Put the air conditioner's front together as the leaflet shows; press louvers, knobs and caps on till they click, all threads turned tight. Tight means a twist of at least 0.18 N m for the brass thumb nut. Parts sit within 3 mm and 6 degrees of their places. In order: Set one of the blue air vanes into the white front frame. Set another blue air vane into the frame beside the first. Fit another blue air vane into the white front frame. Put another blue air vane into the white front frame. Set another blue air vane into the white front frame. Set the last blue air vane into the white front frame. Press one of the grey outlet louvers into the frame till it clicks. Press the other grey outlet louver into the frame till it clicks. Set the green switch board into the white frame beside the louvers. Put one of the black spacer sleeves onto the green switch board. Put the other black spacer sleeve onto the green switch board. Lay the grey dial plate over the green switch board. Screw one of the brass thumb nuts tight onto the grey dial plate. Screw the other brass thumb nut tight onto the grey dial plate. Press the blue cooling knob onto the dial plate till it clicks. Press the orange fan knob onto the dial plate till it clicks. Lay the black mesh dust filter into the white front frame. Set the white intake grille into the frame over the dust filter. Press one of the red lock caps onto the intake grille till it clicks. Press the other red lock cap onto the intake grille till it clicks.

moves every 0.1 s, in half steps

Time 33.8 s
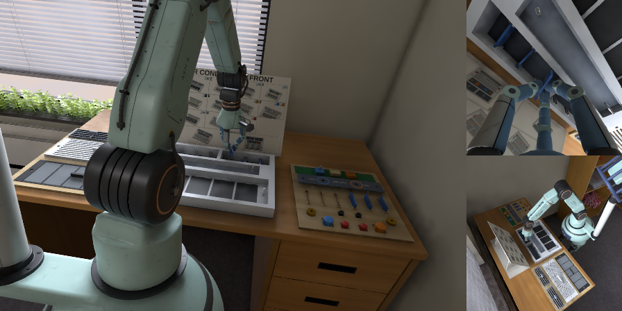C533 R505624450504600502402504482002t500490647i507505646m493505646e481498392

R498510501
R500504500
hold
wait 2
R500502500502500499500
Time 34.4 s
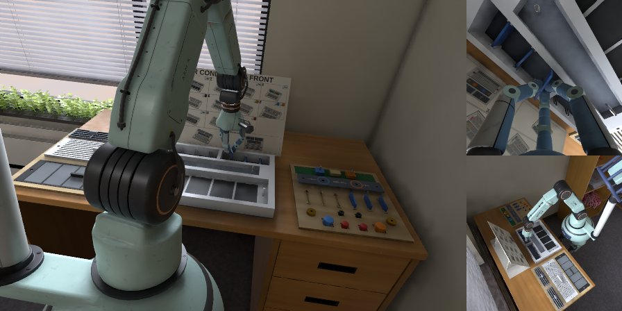C533 R505625450504600502402504482002t500489647i507504646m493504646e482499393

R499506503501500494500
R499510503503500493500
R498510501501500494500
R500508500501504497500
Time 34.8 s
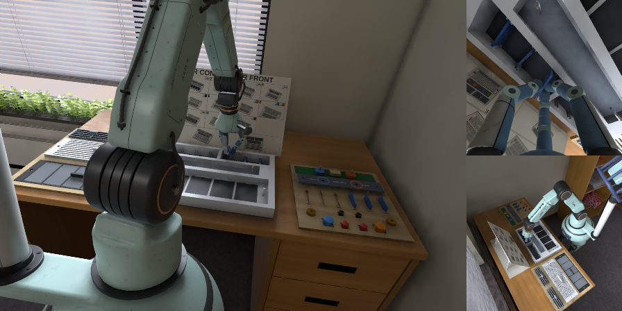C533 R505627451508600503402508482002t500489647i507504646m493504646e481499393

R501508502500512500500
R501508502500522500500
R498506501500530500500
R498506501500532500500
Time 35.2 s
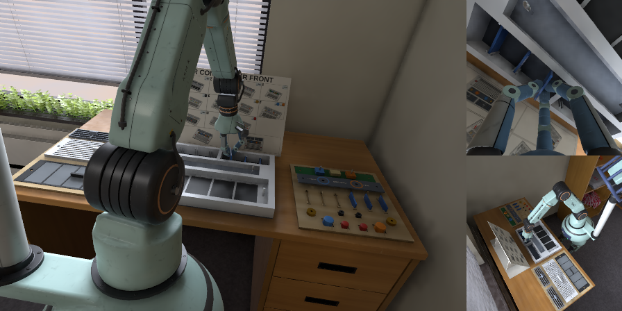C533 R505629451508600502400508497002t500489647i507504646m493504646e481500395

R498506501500532500500
R501506502500522500500
R501508502
R500510500
